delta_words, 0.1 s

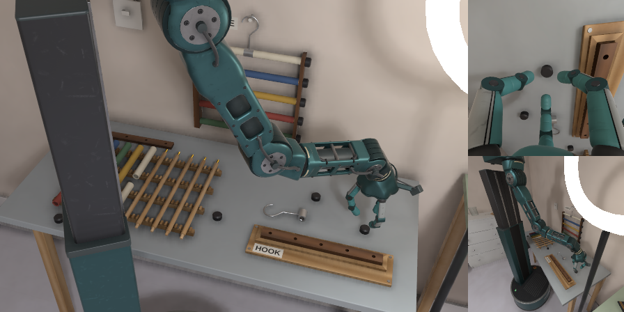R 367 975 936, 0 100 1, -78 0 -62, 43, tips 0 -30 153, 25 15 152, -26 15 153. Base. Camera 1759, 1 64 76, 100 -2 0

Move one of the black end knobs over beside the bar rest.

R right 0 tipaway 0 open 1t500500500i499500500m500500500 B500500500
